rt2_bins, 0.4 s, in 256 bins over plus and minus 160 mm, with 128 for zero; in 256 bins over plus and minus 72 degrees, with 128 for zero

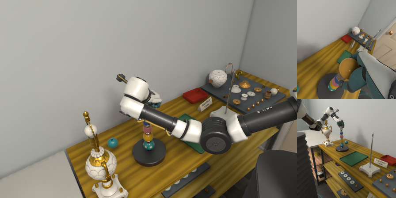R 581 -273 305, 24 -10 -97, -37 -93 0, 45, tips 15 16 124, 24 77 125, 7 77 125, -10 41 66, -22 39 60. Base. Camera 302 373 855, 31 -75 -58, -94 -34 -6

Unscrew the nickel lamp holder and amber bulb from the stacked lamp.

0 128 127 127 128 128 133 200 128 138 128 128 118 128 128 118 128 128 128 128 128 128 128 128 128 128
